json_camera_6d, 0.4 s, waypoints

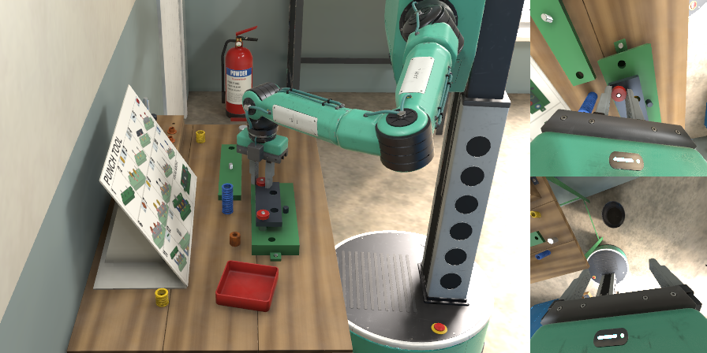R 18 -557 2058, -2 85 53, 8 -53 84, 110. L -8 9 1652, -2 85 53, 89 25 -37, 26. Base. Camera 962, 2 -85 -53
{"right": {"position": [0.018, -0.557, 2.058], "rotation": [-0.997, -0.056, 0.059, 0.080, -0.531, 0.844], "gripper": 0.110}, "left": {"position": [-0.008, 0.009, 1.652], "rotation": [0.446, -0.471, 0.761, 0.895, 0.249, -0.370], "gripper": 0.026}, "base": [0.000, 0.000, 0.000]}

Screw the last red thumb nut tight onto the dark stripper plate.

{"right": {"position": [0.019, -0.557, 2.058], "rotation": [-0.997, -0.057, 0.058, 0.080, -0.530, 0.844], "gripper": 0.110}, "left": {"position": [-0.007, 0.009, 1.652], "rotation": [0.992, -0.054, 0.116, 0.127, 0.529, -0.839], "gripper": 0.000}, "base": [0.000, 0.000, 0.000]}
